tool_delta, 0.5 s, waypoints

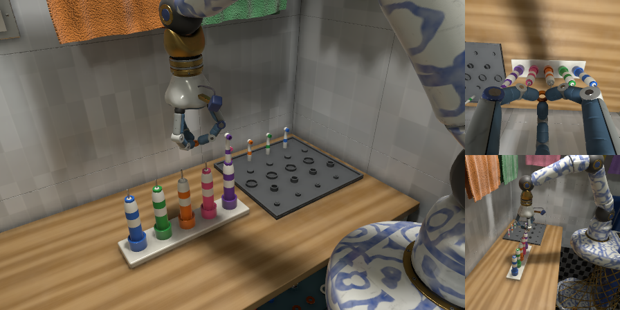R -84 334 628, 1 100 0, -99 1 -10, 14, tips 0 -15 132, 13 7 131, -13 8 131. Base. Camera 567, -1 50 87, 100 2 0

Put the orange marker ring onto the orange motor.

R489532551500500503487t500511491i483492487m515490487 B500500500
